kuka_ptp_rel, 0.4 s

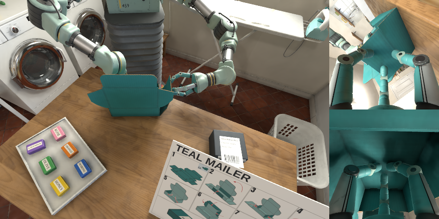R joints 95 19 -117 83 -93 62 77, 557 -51 836, 4 22 -98, -81 58 10, 18, tips 0 -15 143, 12 7 143, -19 11 146. L joints 62 43 -75 66 -46 77 53, 564 137 918, 1 -98 -20, 12 20 -97, 42, tips 0 27 147, 28 -17 146, -24 -14 147. Torso joints 338. Base. Camera 1059 -16 1466, -57 13 -81, 16 99 5

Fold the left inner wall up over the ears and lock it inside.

R: PTP_REL {A1 -0.03, A2 0.01, A3 0.01, A4 -0.07, A5 0.05, A6 0.01, A7 -0.10}
R: GRIP(27.0)
L: PTP_REL {A1 1.25, A2 -2.37, A3 -0.38, A4 -1.75, A5 -1.06, A6 1.90, A7 -1.53}
L: GRIP(46.7)
L: SET_thumb({thumb_x 0.0, thumb_y 2.9, thumb_z 0.0})
L: SET_index({index_x 0.1, index_y 1.6, index_z -0.1})
L: SET_middle({middle_x -2.5, middle_y -1.5, middle_z 0.0})
